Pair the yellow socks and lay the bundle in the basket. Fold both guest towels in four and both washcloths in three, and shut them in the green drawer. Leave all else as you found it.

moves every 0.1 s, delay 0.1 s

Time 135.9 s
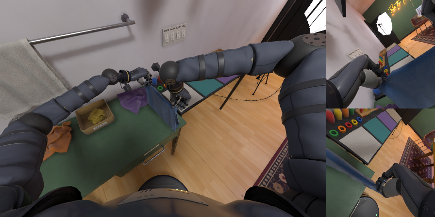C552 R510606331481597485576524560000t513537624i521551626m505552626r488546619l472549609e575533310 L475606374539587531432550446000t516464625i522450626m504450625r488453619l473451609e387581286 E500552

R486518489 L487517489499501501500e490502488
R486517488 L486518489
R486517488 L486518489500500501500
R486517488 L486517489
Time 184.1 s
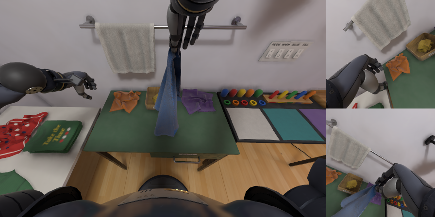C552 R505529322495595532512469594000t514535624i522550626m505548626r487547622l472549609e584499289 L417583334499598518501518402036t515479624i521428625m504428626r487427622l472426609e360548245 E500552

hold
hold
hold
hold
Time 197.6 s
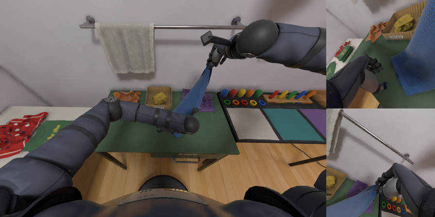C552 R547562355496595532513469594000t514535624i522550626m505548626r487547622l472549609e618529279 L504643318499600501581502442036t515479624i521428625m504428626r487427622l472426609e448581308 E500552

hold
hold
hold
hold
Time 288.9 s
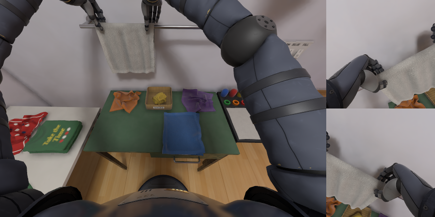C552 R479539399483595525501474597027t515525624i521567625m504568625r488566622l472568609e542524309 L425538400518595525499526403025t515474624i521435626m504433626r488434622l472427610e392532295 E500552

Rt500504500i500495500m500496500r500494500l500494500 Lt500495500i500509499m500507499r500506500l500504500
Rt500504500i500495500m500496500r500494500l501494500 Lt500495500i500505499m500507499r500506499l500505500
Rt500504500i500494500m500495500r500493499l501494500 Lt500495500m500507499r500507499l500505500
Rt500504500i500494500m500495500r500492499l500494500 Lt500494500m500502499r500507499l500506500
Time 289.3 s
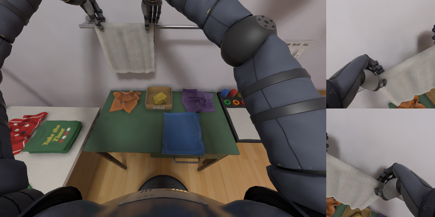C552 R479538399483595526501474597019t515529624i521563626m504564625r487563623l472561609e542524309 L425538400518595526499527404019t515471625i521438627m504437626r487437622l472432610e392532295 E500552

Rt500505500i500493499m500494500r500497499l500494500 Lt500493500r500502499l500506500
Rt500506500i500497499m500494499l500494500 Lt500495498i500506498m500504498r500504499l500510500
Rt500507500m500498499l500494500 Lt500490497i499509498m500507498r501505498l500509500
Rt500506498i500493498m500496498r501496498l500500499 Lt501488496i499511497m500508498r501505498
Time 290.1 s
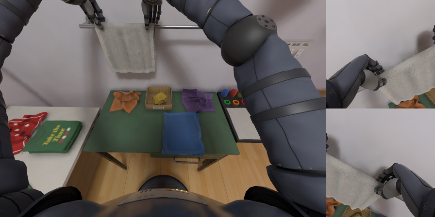C552 R479538400483595526501474597016t515530625i522561627m504563627r487562622l473554609e542524309 L426538400518595526498527404017t515469625i521438627m503436627r487437623l472446610e392532295 E500552

hold
hold
hold
hold
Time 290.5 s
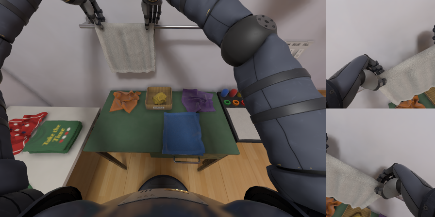C552 R479538400483595526501474597016t515530625i521561627m504563627r487562622l472554609e542524309 L426538400518595526498527404017t515469625i521438627m503436627r487437622l472446610e392532295 E500552

hold
hold
hold
hold
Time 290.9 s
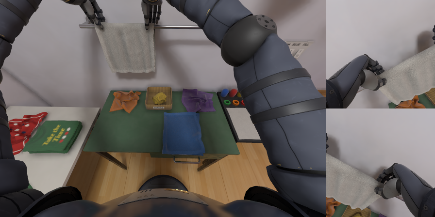C552 R479538400483595526501474597016t515530625i521561627m504563627r487562622l472554609e542524309 L426538400518595526498527404017t515469625i521438627m503436627r487437622l472446610e392532295 E500552

hold
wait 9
R500500497t501515496i499489497m500493497 L500500497t501486496i500511496m501508497
R500499497r501496499 L500499497
R500498496 L500498497i499512497
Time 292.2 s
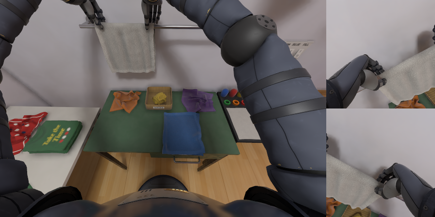C552 R479538400483595526501474597016t515531625i521561627m504563627r487562622l472554609e542524309 L426538400518595526499526404016t515469625i521438627m504436627r487437622l472446610e393532295 E500552

R500497496 L500498496t501486496i499511497
R499497497i500489497 L500499497
R499499498m501493498 L499500499r500502499
R498500499e500494498 L499500500
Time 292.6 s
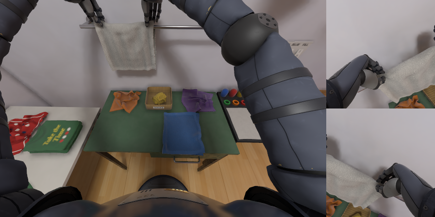C552 R479536399483595526501474597005t515538623i521557626m503561626r488560622l472554609e541523309 L426536400518595526499527404005t515462623i521443625m504441625r487440622l472446610e392531296 E500552

R499499499t501508497m501494498e500493497 L499499499
R499498498r500498499e499496498 L499498498
R499497498i499493497 L499497498
Rm500496499
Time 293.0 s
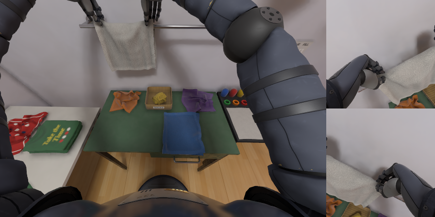C552 R479535399483595526501474597003t516538623i521556626m504558625r488559621l472554609e541521308 L426535399518595525499526403004t515462623i521444625m504442625r487441621l472446610e393531295 E500552

L500499500
hold
hold
hold
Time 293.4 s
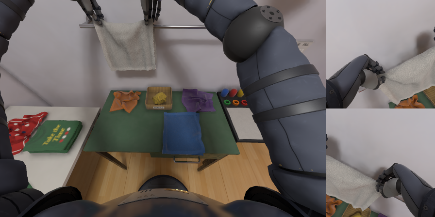C552 R478535399483595525501474597003t516539623i521556626m504556625r488558621l472554609e541521308 L426535399518595525499526403004t515462623i521444625m504442625r487441621l472446610e393530295 E500552

R501497499t501516494i499488496m500495498 L499497499t502484494i499511496m500505498
R501495498t503527487i499482492m500492496r500498499 L499494499t503474488i499517493m500508497r501502499
R502493498t504530485i499480491m500492496 L499493498t504471485i499519491m500509496r501503499
R502493498m501492496 L499493498t504471485l501501500
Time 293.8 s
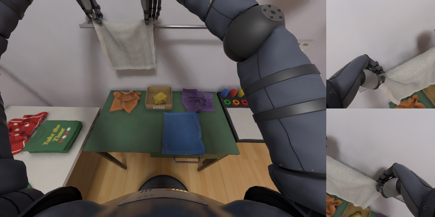C552 R479534398483595525501474597001t516539623i521556626m504556625r488557621l472554609e541520308 L425534399518595525499526403002t515460623i521444625m504443624r488442621l472446610e393530295 E500552

R502493498r500499500 L499493498t503471485i496519492m501509496r500501500
R501493499t504530485i499479491m501491496 L499493498i493518492
R501494499i500479491 L499493499t502470485l500501499
R501494498r500499500 L499493499m500510496r500501500l500502500
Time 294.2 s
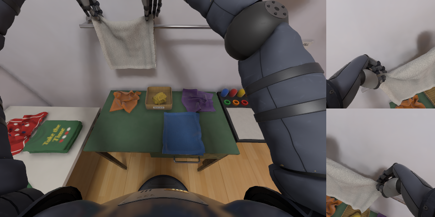C552 R479530398483595525501474597000t516541623i523556626m505556625r488555620l472554609e541519307 L425530398518595525499526403001t518460623i528446625m505443625r488444620l473447610e394528295 E500552

R502493498m500490496 L499494498
R502493499i499478491 L499494498l500501500
R501496499r500499500 Lt502469484m500510495r500501500
Rt505531484i499478490
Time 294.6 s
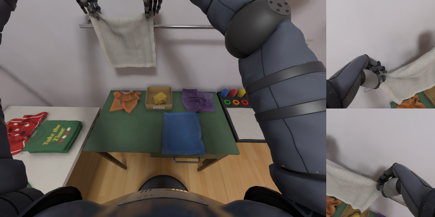C552 R480528397483595525501474597000t515540623i520556626m505555625r488555620l472554609e540518307 L424528398518595525499526403000t518460623i528446625m504443625r488445620l473449610e394527295 E500552

Rm500490495r500499500 L500500500
Rr500499500 Lr500501500
hold
Rr500499500
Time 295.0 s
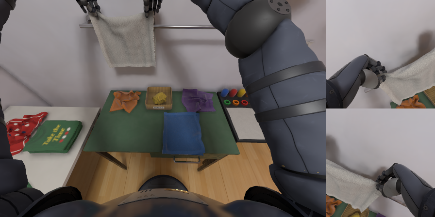C552 R480528397483595525501474597000t516540623i522555626m504555625r488554620l472554609e540518307 L424528398518595525499526403000t518460623i528446625m504444625r488445620l473449609e394527295 E500552

Ri497478490 Lr500501500
Rr500499500
Rr500499500
Lr500501500
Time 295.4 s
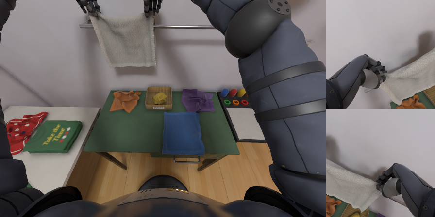C552 R480528397483595526501474597000t515540623i521555626m504555625r488553620l472554609e540518307 L424528398518595525499526403000t518460623i528446625m504444625r488447620l473449609e394527295 E500552

Rr500499500
Rr500499500
Lr500501500
Rm501490495r500499500
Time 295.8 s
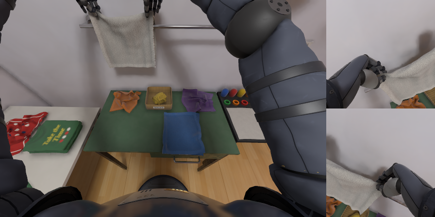C552 R480528397483595525501474597000t515540623i520555626m504554625r488552620l472554609e540518307 L424528398518595525499526403000t518460623i528446625m504444625r488447620l473449609e394527295 E500552

Rr500499500
Lr500501500
Rr500499500
Rr500499500
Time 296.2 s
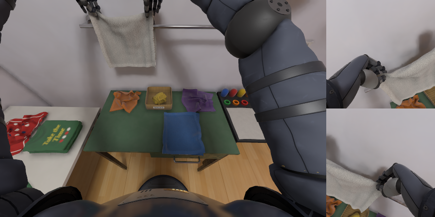C552 R480528397483595525501474597000t515540623i520555626m504554625r488550620l472554609e540518307 L424528398518595525499526403000t518460623i528446625m504444625r488448620l473449609e394527295 E500552

Lr500501500
Rr500499500
Rr500499500
Lr500501500
Rr500498499
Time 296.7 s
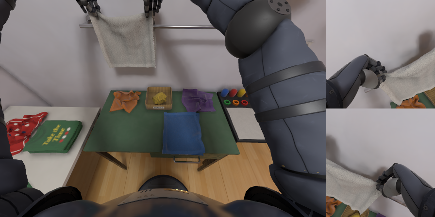C552 R480528397483595525501474597000t515540623i520555626m504554625r488549620l472554609e540518307 L424528398518595525499526403000t518460623i528446625m504444625r488449620l473449609e394527295 E500552

Lr500501500
Lr500501499
hold
Lr500501500
R501498499 L500497499
R501495499 L500495499
R501492498501500500500 L500492498501500500500r500501500
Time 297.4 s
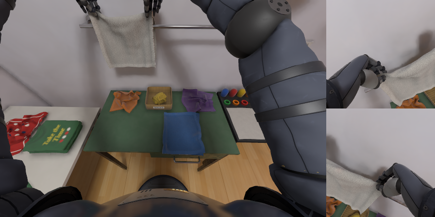C552 R480528397483595525501474597000t515540623i520555626m504554625r488548619l472554609e541518307 L424528398518595525499526403000t518460623i528446625m504444625r488451620l473449609e395527295 E500552

R501489497502500500500 L499489498502500500500
R501486497503500500500 L498485497503500500500
R501483496503500500500 L499483496503500500500r500501500
R502480494503500500500 L498480494503500500500e498491495
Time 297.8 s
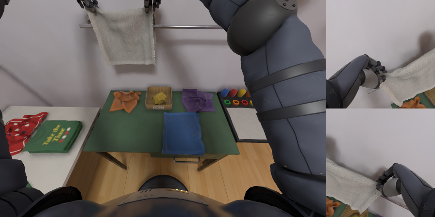C552 R480523397483594528501472596000t515540623i520555626m504554625r488548619l472554609e541516306 L423523397518594528499529404000t518460623i528446625m504444625r488452620l473449609e395526295 E500552

R502477493504500500500 L498478493504500500500e497490494
R502476492504500500500 L499476492505500500500r500501500e497491494
R502476491504500500500 L499476491504500500500
R502476491505500500500 L499476490504500500500i491518492
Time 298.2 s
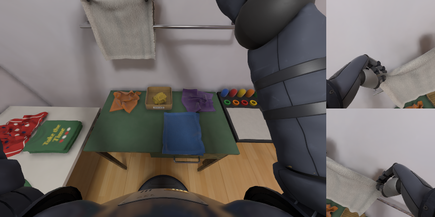C552 R481514394483593533501466594000t515540623i520555626m504554625r488548619l472554609e542512304 L423514395518592533499534406000t518460623i528446625m504444625r488453620l473449609e394522292 E500552

R502476490505500500500 L499476489505500500500r500501499
R502475488504500500500 L500475488505500500500m501510495
R501474486504500500500 L500474487505500500500
R501475484505500500500e508485492 L501474484504500500500l500501500
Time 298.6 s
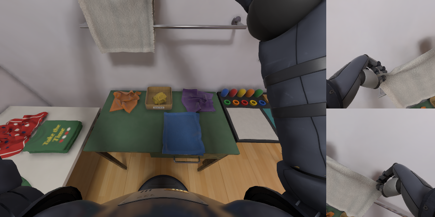C552 R482501389483590540501459591000t515540623i520555626m504555625r488548619l472554609e545506301 L423501390518590541499541409000t519460623i529446625m504444625r488454619l473449609e392518289 E500552

R502476483505500500500 L502476483504500500500
R502479482504500500500 L502479482505500500500
R502484482504500500500 L502484481504500500500
R502488481504500500500t504531484 L502488481504501500500
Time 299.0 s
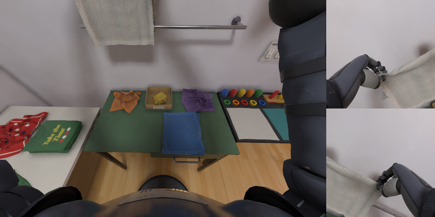C552 R482492383483587546501453588000t515541623i520555626m504555625r488548619l472554609e548502298 L423492384518587546499547412000t519460623i529446626m504444625r488454619l472450609e390516286 E500552

R503492478503500499500 L502492479503501500500
R504494475 L503494475502500500500e487500486
R505495473501500500500 L505495472e487499485
R506495471 L506496471501500500500e488501486
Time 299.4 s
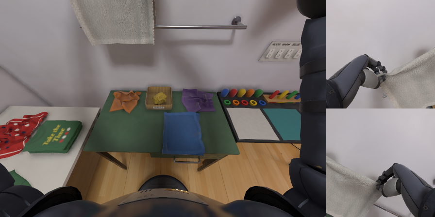C552 R483488373484585550501449586000t515541623i520555626m504555625r488548619l472554609e555499296 L424488374518585550499551414000t519460623i529446626m504444625r488454619l473450609e385517281 E500552

R506496473501500500500 L506497473
R506499477 L505498477
R506502481499500500500e513495494 L505501481
R506505483497500500500 L506505484497500500500
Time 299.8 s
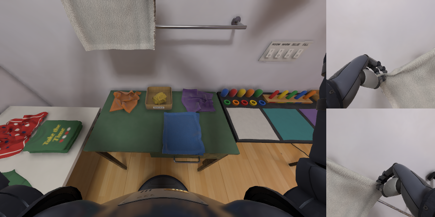C552 R486487362484584552501448585000t515541623i520555626m504555625r488548619l472554609e563496294 L427487363518584551499552415000t519460623i529446626m504444625r488454619l473450609e380517276 E500552

R506508484496500500500 L505508484496500500500
R506513485495500500500 L506512484496501500500
R506517486495500500500 L506517485495501500500
R506521487495500500500 L506521487495500500500
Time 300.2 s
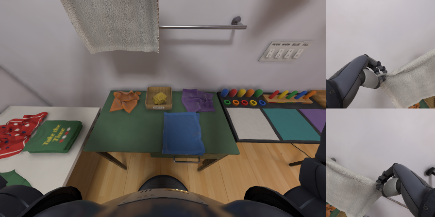C552 R488491354483586547502452588000t515541623i520555626m504555625r488548619l472554609e568496293 L429491355518586547499548412000t519460623i529446626m504444625r488454619l473450609e378518273 E500552

R506523488495500500500 L506523489496500500500
R506525490496500500500 L506526490496500501500
R506525492496500500500e513506502 L505525491496500501500e493507493
R505523494497500500500 L504523494496500500500e493506493
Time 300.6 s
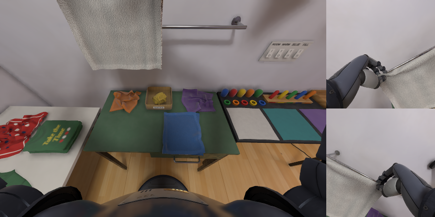C552 R491501349483589542502458591000t515541623i520555626m504555625r488548619l472554609e573499294 L432501350518589542499543410000t519460623i529446626m504444625r488454619l473450609e375522271 E500552

R504520495497500500500 L504520495
R504517496 L503517497498500500500
R503513498498500500500 L503513498498500500500
R502508499 L502508499
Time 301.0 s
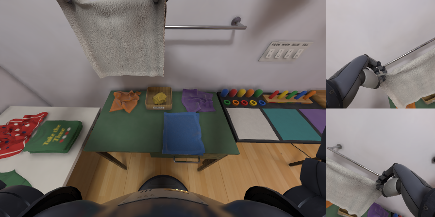C552 R493511346483591538502462592000t515541623i520555626m504555625r488548619l472554609e578503295 L434511347518591538499538408000t519460623i529446626m504444625r488454619l473450609e372526269 E500552

R501505499 L501504499499501500500
hold
L499500499500500500500
hold
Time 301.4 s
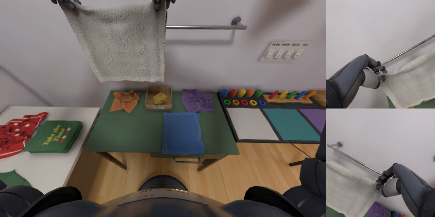C552 R493513346483591537502463593000t515541623i520555626m504555625r488548619l472554609e578503295 L434513347518591536498537407000t519460623i529446625m504444625r488454619l473450609e372526269 E500552

L500500500
hold
hold
hold
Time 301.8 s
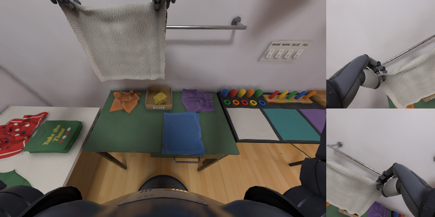C552 R493513346483591537502463593000t515541623i520555626m504555625r488548619l472554609e578503295 L434513347518591537499538407000t519460623i529446625m504444625r488454619l473450609e372526269 E500552

hold
hold
hold
hold
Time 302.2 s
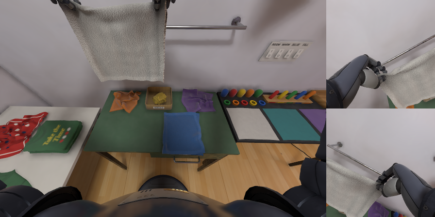C552 R493513346483591537502463593000t515541623i520555626m504555625r488548619l472554609e578503295 L434513347518591537499538407000t519460623i529446625m504444625r488454619l473450609e372526269 E500552

hold
hold
hold
hold
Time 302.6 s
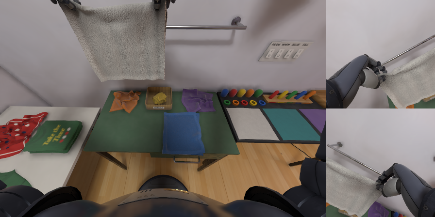C552 R493513346483591537502463593000t515541623i520555626m504555625r488548619l472554609e578503295 L434513347518591537498538407000t519460623i529446625m504444625r488454619l473450609e372526269 E500552

hold
hold
hold
hold
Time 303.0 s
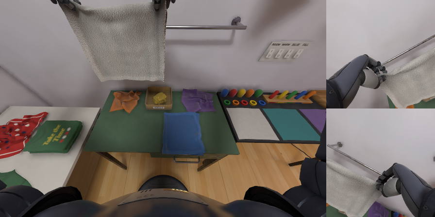C552 R493513346483591537502463593000t515541623i520555626m504555625r488548619l472554609e578503295 L434513347518591537498538407000t519460623i529446625m504444625r488454619l473450609e372526269 E500552

hold
hold
hold
hold
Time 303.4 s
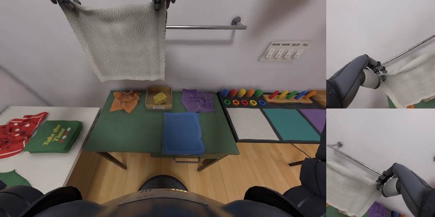C552 R493513346483591537502463593000t515541623i520555626m504555625r488548619l472554609e578503295 L434513347518591537498538407000t519460623i529446625m504444625r488454619l473450609e372526269 E500552

hold
hold
hold
hold
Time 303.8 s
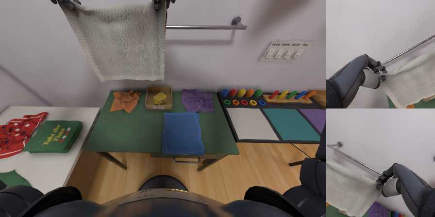C552 R493513346483591537502463593000t515541623i520555626m504555625r488548619l472554609e578503295 L434513347518591537498538407000t519460623i529446625m504444625r488454619l473450609e372526269 E500552

hold
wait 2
R502501500500499499500 L501501499499499500500
R503503501500498499500 L503503497499498500500
R505507502500497500500 L506507495498497500500
